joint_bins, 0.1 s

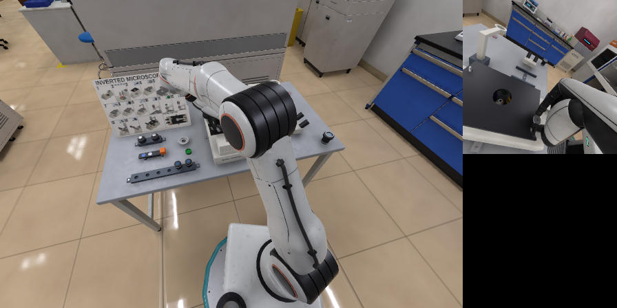R joints -40 31 78 -67 115 92, 566 267 889, 0 0 -100, 8 -100 0, 10, tips 22 43 176, 23 85 178, 9 64 98, -14 59 88, -31 58 80. Torso joints 377. Base. Camera 15 164 1434, 59 5 -80, 9 -100 0

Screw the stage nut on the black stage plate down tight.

128 128 128 128 128 128 28 128 127 128 128 129 128 128 128 128 128 128 128 128 128 128 128 128 128 128
